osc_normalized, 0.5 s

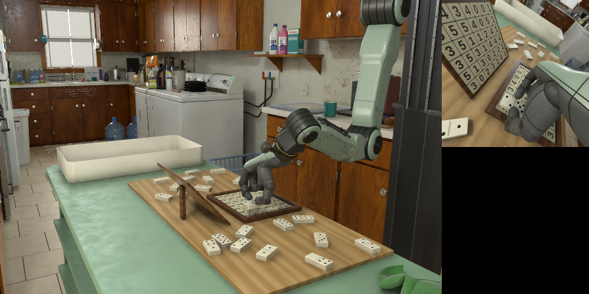R 515 131 54, 14 6 -99, 33 -94 -1, 11, tips 23 35 129, 24 75 131, 8 54 76, -14 52 67. Camera 816 1125 446, -20 -95 -22, -98 21 0

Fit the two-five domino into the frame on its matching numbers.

[0.004, -0.023, -0.027, 0.003, -0.005, -0.062, 1.00, 0.000, 0.000, 0.000, 0.000, 0.000, 0.000, 0.000, 0.000, 0.000, 0.000, 0.000, 0.000]
